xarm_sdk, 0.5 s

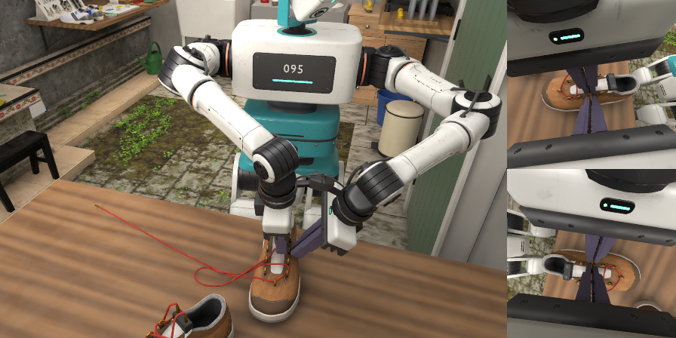R 494 13 99, -24 7 -97, 97 1 -24, 4. L 492 48 92, -21 -47 -86, -97 -1 24, 4. Base. Camera 1118 31 695, -83 -11 -54, -14 99 1
right.set_servo_cartesian([493.6, 13.2, 99.2, -165.9, -4.0, 89.4])
right.set_gripper_position(25)
left.set_servo_cartesian([491.5, 48.4, 91.8, 164.0, -27.1, -82.0])
left.set_gripper_position(25)
base.move(0.0, 0.0, 0.0)

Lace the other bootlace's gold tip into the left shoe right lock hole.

right.set_servo_cartesian([493.5, 13.0, 99.3, -165.9, -4.0, 89.4])
right.set_gripper_position(124)
left.set_servo_cartesian([491.9, 48.0, 92.1, 164.2, -27.2, -82.0])
left.set_gripper_position(3)
base.move(-0.1, 0.0, 0.0)
